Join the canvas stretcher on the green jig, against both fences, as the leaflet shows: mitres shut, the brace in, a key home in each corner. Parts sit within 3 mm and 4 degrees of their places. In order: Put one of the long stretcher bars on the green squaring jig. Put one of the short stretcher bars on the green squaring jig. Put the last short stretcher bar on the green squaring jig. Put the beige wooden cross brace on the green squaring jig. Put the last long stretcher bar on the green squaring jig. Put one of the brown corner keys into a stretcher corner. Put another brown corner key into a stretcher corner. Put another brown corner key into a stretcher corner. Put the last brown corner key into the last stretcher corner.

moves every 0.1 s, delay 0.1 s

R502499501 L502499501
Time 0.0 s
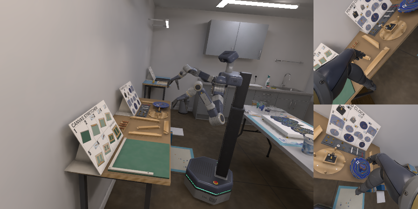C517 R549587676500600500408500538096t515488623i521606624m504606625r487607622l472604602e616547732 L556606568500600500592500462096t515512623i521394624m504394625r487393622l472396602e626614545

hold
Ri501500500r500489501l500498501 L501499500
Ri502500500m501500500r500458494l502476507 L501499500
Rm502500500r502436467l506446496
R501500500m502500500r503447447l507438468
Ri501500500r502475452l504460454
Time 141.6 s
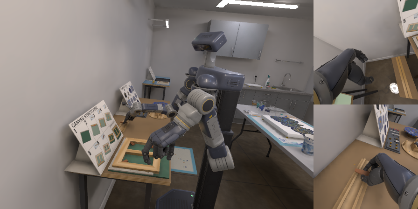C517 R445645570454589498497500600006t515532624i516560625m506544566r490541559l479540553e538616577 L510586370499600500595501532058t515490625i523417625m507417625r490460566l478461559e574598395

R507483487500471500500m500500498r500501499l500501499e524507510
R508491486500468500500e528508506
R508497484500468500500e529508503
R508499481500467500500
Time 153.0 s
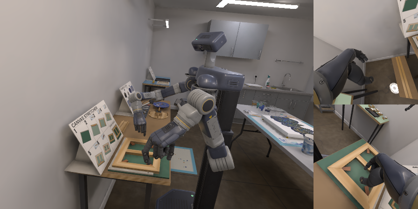C517 R491628492518598510532504405015t515525625i515566626m507543574r491540566l479539560e508587579 L510586370499600500595501532058t515490625i523417625m507417625r490460566l478461559e574598395

R510518497506472493500t500502500i500498500m499500500r499500500l501500500
R510518496506472494500t501508498i501493498m499500499r500500499
R510518496506472495500t501515496i502488496m500500497r500500498l500501498
R510518497507473496500t499500501i499504501m500500501r500500501l500500501
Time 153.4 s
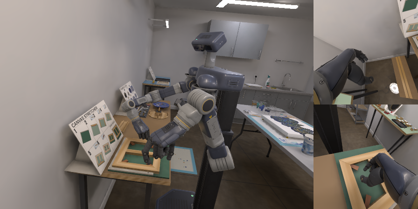C517 R495636490520594527568506427006t516531623i516559624m506543574r490540566l479539559e503584561 L510586370499600500595501532058t515490625i523417625m507417625r490460566l478461559e574598395

R509518497507476497500t499496502m500500501r500500501l500500501
R507519498505482498500i498511503
R505520500503488499500
R503518501e503501482
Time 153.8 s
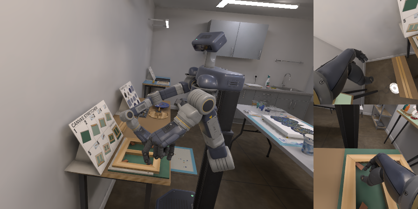C517 R497645490514590541588508453009t515530625i515563626m506543574r490540566l479539560e504582543 L510586370499600500595501532058t515490625i523417625m507417625r490460566l478461559e574598395

R502513501500498500500e503500490
R502507501e501500495
R503502502
R503499502
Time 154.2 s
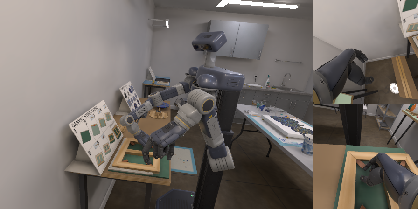C517 R498650490513590542590508456009t515529625i515564626m506543574r490540566l479539560e505583538 L510586370499600500595501532058t515490625i523417625m507417625r490460566l478461559e574598395

R503498503
hold
hold
R500495500
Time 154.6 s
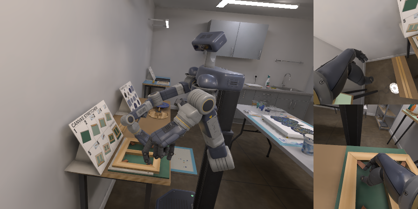C517 R499649490512590541590508456009t515529625i515564626m506543574r490540566l479539560e505583540 L510586370499600500595501532058t515490625i523417625m507417625r490460566l478461559e574598395

R499490498
R496483496
R495480496
R497483498
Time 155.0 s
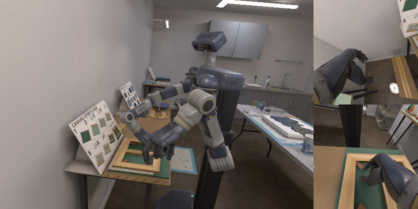C517 R497644489512590541590508456009t515529625i515564626m506543574r490540566l479539560e504581539 L510586370499600500595501532058t515490625i523417625m507417625r490460566l478461559e574598395

R499489500
R501494501
hold
hold
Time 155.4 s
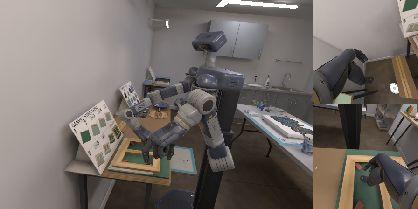C517 R496640488512590541590508456009t515529625i515564626m506543574r490540566l479539560e503579539 L510586370499600500595501532058t515490625i523417625m507417625r490460566l478461559e574598395

hold
R501499501
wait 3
R500487501499504500500t500493500i500507500
R499474502498509501500t500485500i500516500
R496471505496516503500t500477500i500523500
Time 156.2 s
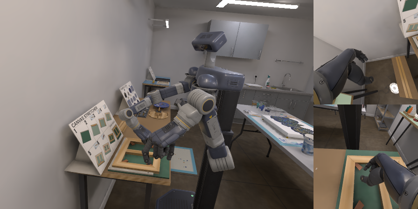C517 R496638488513590541589507454011t515528625i515565626m506543574r490540566l479539560e503579540 L510586370499600500595501532058t515490625i523417625m507417625r490460566l478461559e574598395

R494474507493524504500t500481500i499519500e495500543
R493480507492528504500i500511499e501505548
R493485507493529505500e506509546
R493487506494530507500e511511544
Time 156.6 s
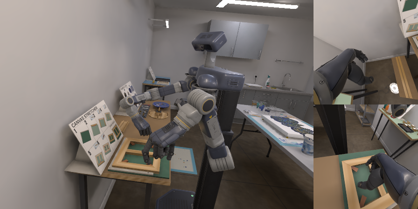C517 R493627490520594527569506428045t515506625i515588626m506543574r490540566l479539560e501579558 L510586370499600500595501532058t515490625i523417625m507417625r490460566l478461559e574598395

R493488506494531508500i500501500e514511543
R494489506495531508500e516510539
R494489506496530508500e517509534
R494488506497530509500e516507529
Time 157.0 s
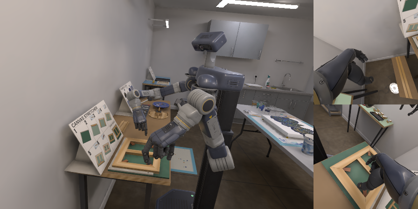C517 R490622491517598510529504404047t515505625i515589625m506543574r490540566l479539560e506584577 L510586370499600500595501532058t515490625i523417625m507417625r490460566l478461559e574598395

R495489505498530509500e514505525
R495490504499528509500e511502519
R496491503499524508500e507500512
R497493503500517505500
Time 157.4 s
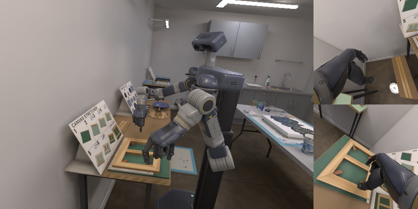C517 R486618493506600501485502401047t515505625i515589625m506543574r490540566l479539560e512586588 L510586370499600500595501532058t515490625i523417625m507417625r490460566l478461559e574598395

R499496502501511503500
R500498502501506502500
R501499501500502501500
hold
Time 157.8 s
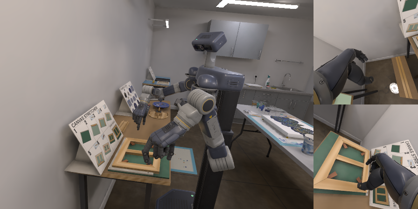C517 R485616493500600500466500406047t515505625i515589625m506543574r490540566l479539560e512586590 L510586370499600500595501532058t515490625i523417625m507417625r490460566l478461559e574598395

hold
hold
hold
hold
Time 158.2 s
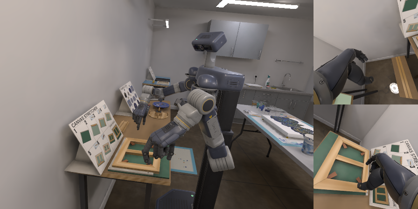C517 R485616493500600500466500406047t515505625i515589625m506543574r490540566l479539560e512586590 L510586370499600500595501532058t515490625i523417625m507417625r490460566l478461559e574598395

hold
hold
hold
hold
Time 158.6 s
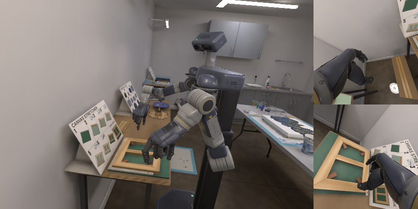C517 R485616493500600500466500406047t515505625i515589625m506543574r490540566l479539560e512586590 L510586370499600500595501532058t515490625i523417625m507417625r490460566l478461559e574598395

done
